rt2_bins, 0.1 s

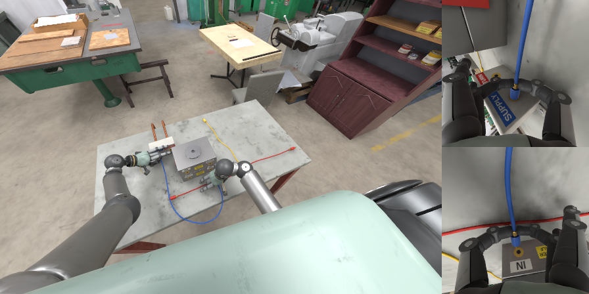R 429 -80 16, 20 13 -97, -12 99 11, 3, tips 0 -13 127, 23 86 142, 0 8 128, -23 77 145. L 645 187 36, 28 -72 -63, -8 64 -77, 3, tips 0 12 127, 23 -80 144, 0 -8 129, -23 -80 145. Base. Camera 125 -19 777, 55 -16 -82, -28 -96 0

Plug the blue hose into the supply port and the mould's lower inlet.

0 131 129 128 128 128 128 255 128 128 128 128 128 128 128 128 128 128 128 128 128 128 128 128 128 128 255 128 135 132 128 123 125 128 119 134 128 123 125 128 128 128
